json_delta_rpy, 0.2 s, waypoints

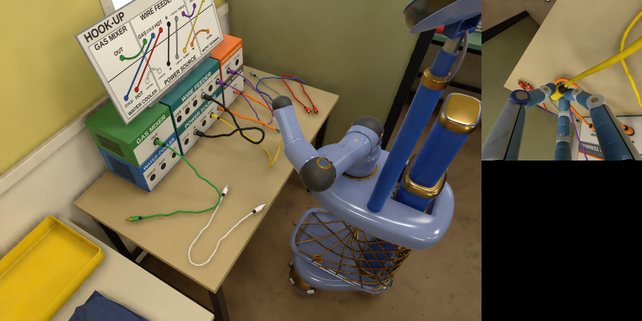R 372 -30 910, 12 -47 -87, 96 27 -1, 9, tips 0 -18 148, 5 9 147, -5 8 146. Base. Camera -32 914 1911, 36 -53 -76, -85 -52 -4

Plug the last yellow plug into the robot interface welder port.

{"arm": {"position": {"x": 0.0, "y": 1.1, "z": 0.1}, "rotation": {"roll": -0.1, "pitch": 0.0, "yaw": 0.0}, "grip": 0.28, "thumb": {"thumb_x": -1.0, "thumb_y": 37.2, "thumb_z": -25.1}, "index": {"index_x": -30.2, "index_y": -29.8, "index_z": -37.0}, "middle": {"middle_x": 33.1, "middle_y": -24.3, "middle_z": -35.7}}, "base": {"forward": -0.1, "left": -13.8, "turn_left": 0.0}}
